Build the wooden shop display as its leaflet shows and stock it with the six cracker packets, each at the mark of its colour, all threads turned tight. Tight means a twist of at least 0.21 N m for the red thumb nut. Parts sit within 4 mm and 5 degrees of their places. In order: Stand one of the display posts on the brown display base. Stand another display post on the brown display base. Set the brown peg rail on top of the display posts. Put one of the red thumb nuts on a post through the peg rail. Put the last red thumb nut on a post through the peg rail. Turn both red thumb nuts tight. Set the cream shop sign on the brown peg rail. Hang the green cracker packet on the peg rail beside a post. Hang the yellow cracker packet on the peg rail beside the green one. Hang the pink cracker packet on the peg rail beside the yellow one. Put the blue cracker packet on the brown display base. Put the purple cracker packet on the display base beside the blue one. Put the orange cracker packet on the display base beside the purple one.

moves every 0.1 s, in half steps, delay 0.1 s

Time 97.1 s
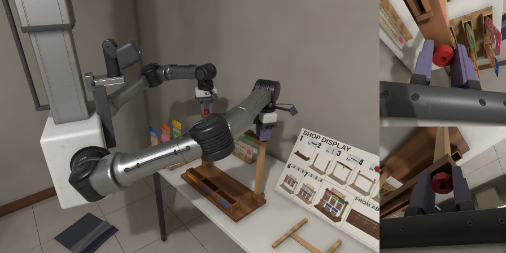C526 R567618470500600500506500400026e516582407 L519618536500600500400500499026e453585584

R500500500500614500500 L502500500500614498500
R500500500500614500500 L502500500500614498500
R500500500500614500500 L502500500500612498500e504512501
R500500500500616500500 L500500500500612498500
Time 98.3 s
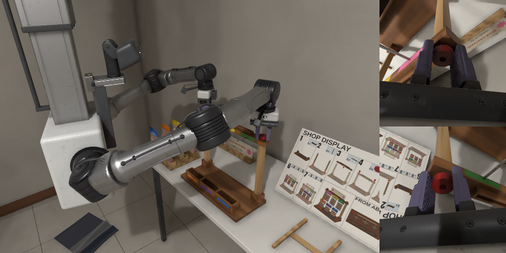C526 R567618470500600500404500529026e513575408 L519619536500600500531500595026e456593584

R502500500500500500510 L500500500500500500510
R502500500500500500509 L500500500500500500509
R500500500
hold
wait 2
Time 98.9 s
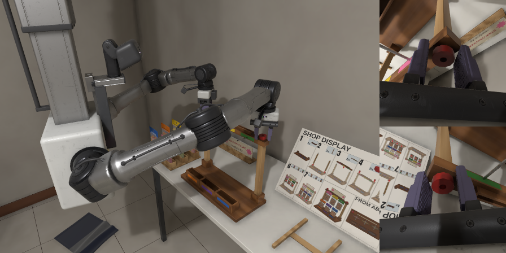C526 R567618470500600500404500529035e513576408 L519619536500600500531500595035e456593584

R500500500500476500500 L500500500500476500500
R500500500500432500500 L500500500500434500500e496490500
R500500500500398500500 L500500500500400500500
R500500500500386500500 L500500500498388500500e494484501
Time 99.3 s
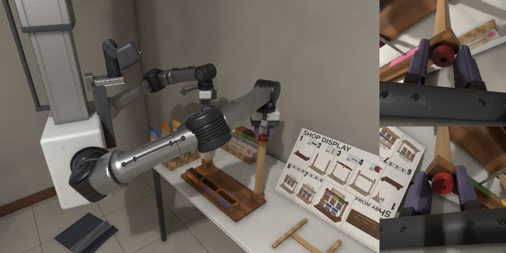C526 R567618469500600500401500490035e514577408 L519619536500600500493500600035e455591584

R500500500500386500500 L500500500498388500500
R500500500500386500500 L500498500500388500500
R500500500500386498500 L500500500500388500500e494484499
R500502500500386498500 L500500500500388500500
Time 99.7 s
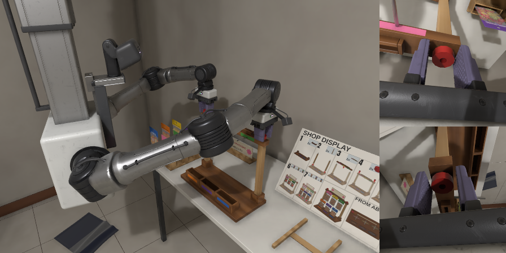C526 R568618470500600500439500421035e515580407 L519619536500600500423501564035e454589584

R500500500500386500500 L500500500500388500500
R500500500500386500500 L500500500500386500500e496482497
R502500500500386500500 L500498500498386500500
R500500500500386500500 L500498500498388500500e494478497
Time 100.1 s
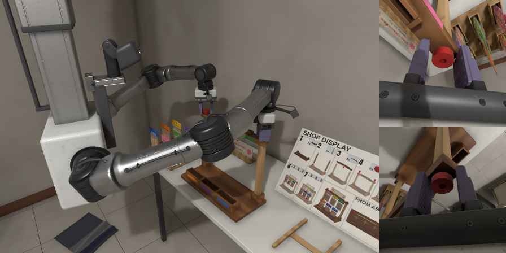C526 R568618469500600500515500401035e516583407 L519618536501600500400501490035e453585584

R500500500500384500500 L500500500498388500500
R500500500500384500500 L500500500500388500500
R500502500500386500500e502506500 L500502500500388500500e495482495
R500500500500386500500 L500500500500386500500
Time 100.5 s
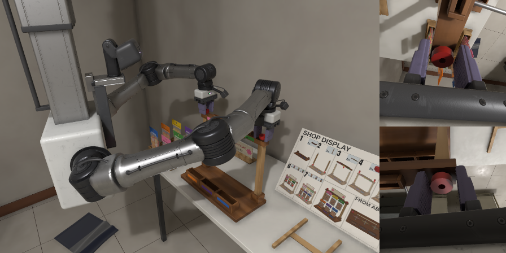C526 R568618469500600500576500435035e517585406 L519619536501600500430500429035e452583584

R500500500500386498500 L500498500498388500500e493476493
R500500500500384500500 L500500500498388500500
R500500500500384500500 L500498500498386500500
R500500500500386500500 L500500500500386500500e493478493
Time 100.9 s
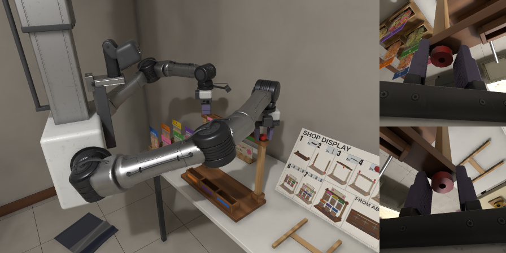C526 R568619469500600500598500520035e518587406 L519619536501600500512500401035e451578582

R500500500500386500500 L500500500500388500500
R500500500500386500500 L500500500498388500500e493474491
R500500500500386500500 L500500500498388500500
R500500500500386500500 L500498500498388500500e493474489
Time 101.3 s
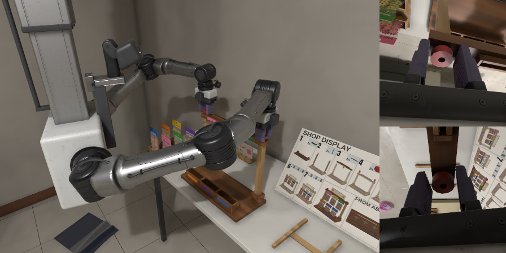C526 R568618469500600500554500584035e518589406 L519618536501600500579499439035e449572580

R500500500500384500500 L500500500500388502500
R500500500500384500500 L500500500500386500500e492472485
R500500500500386500500 L500500500500388500500
R500500500500386500500 L500498500498388500500
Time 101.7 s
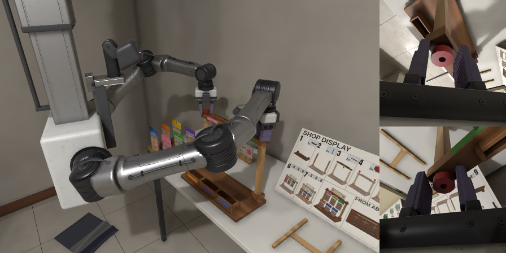C526 R568618469500600500475500597035e519591406 L519619536500600500599500514035e448567577

R500500502500410500500e500498500 L500500502498412500500e492476487
R500500500500454500500 L500500500500454500500
R500500500500486498500
L500500500500498500500
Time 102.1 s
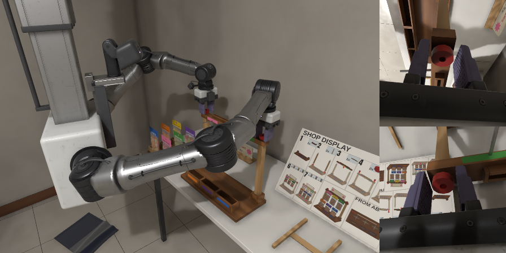C526 R568618469500600500439500579035e519591406 L519618536500600500585500552035e447564575

hold
hold
R500500500500502500479 L500500500500502500479
hold
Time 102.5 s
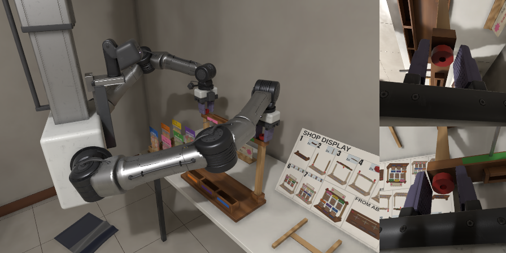C526 R568619470501600500439500579035e519591406 L519618536500600500585500552035e447564575

L500500500500500500500
hold
L500500500
hold
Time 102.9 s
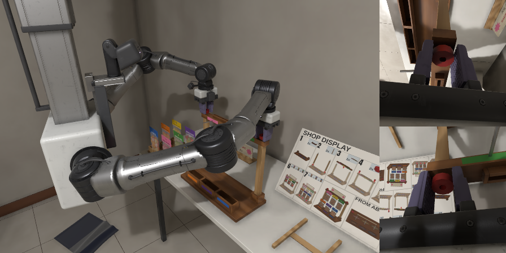C526 R568619469501600500439500579027e519591406 L519618536500600500585500552027e447564576

R500500500500524500500 L500500500500524500500
R500500500500566502500 L500500500500566500500
R500500500500600502500 L500500500500600500500
R500500500500612500500 L500500500500610500500e506526515
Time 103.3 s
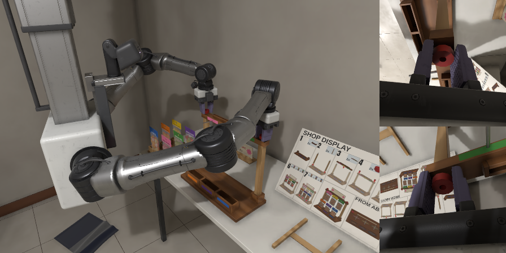C526 R568619469500600500474500597027e519590406 L519618536500600499599500515027e448568578

R500500500500614500500 L500500500502612498500
R500500500500614500500 L500500500502612498500
R500500500500616500500 L500500500500614500500e505524511
R500500500500616500500 L502500500500612500500
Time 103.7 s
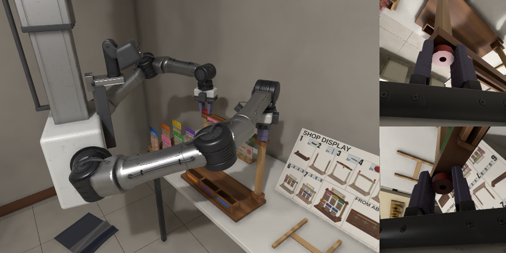C526 R567619469500600500552500586027e518589406 L518618536500600500580500440027e450573580

R500500500500616500500 L502500500500612498500
R500500500500614500500e496486500 L500500500500612498500e505522509
R500500500500614500500 L500500500500614498500
R500500500500614500500 L500500500500614498500
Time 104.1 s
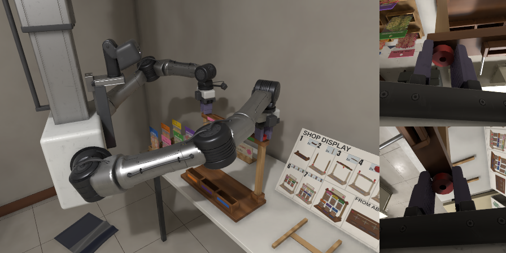C526 R567619469500600500598500522027e518587407 L518619536500600500514500401027e451577582

R500500500500616500500 L502500500500614500500e507520505
R502500500500616500500 L502500500500612500500
R502500500500614498500 L502500498500612498500
R500500500500614498500 L500500500500612498500e503516506
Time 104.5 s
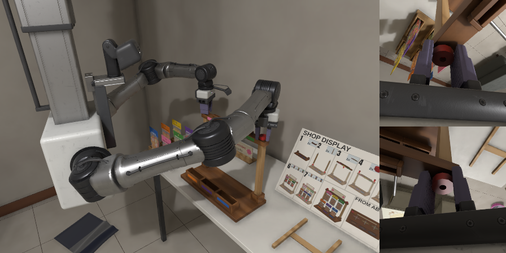C526 R568619470500600500583501444027e517586407 L519619536500600500439500421027e452582583

R500500500500614498500 L500500500500612498500
R500500500500616500500 L500500500500614498500
R502500500500614500500e494482503 L500500500502614498500e504516503
R502500500498616500500 L502500500502614498500
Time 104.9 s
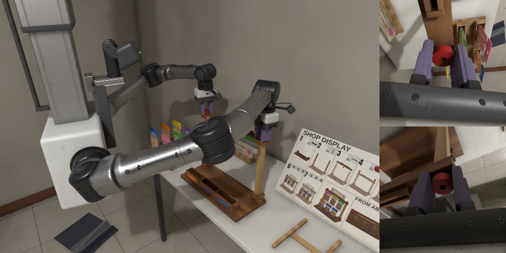C526 R567619470500600501526501404027e517584406 L518619536500600499402500479027e453585584

R500500500498616500500 L502500500500612498500
R500500500500614500500 L502500500500612498500e504514501
R500500498500614500500 L500500498500612498500
R500500498500616500500 L500500498500614498500
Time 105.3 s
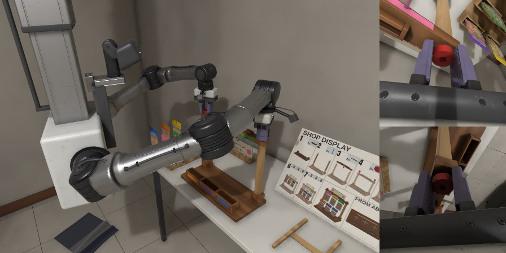C526 R568619470500600501440500420027e515581407 L519619536500600500422500563027e454588584

R500500500498614500500 L500500500500614498500e502514504
R500500500498614500500 L502500500500612498500
R500500500500616500500 L502500500500612498500
R500500500500614500500 L500500500500612498500e504514501
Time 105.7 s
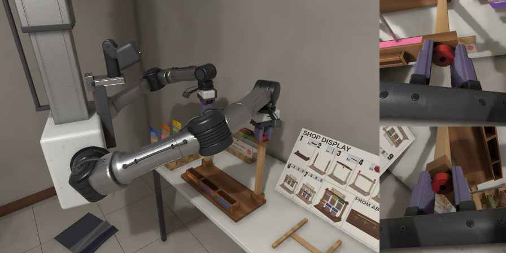C526 R568619470500600500401500489027e514578408 L519619536500600500491500600027e456592584

R500500500500590500500 L500500498500590498500
R500500500500548500500 L500500500500548500500
hold
hold
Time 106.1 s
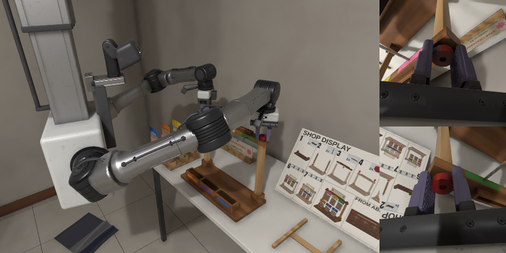C526 R567619470500600500404500529027e514577408 L519619536500600500531500595027e456593584

hold
R500498500500500500510 L500500500500500500510
R500498500500500500509 L500500500500500500508
hold
hold
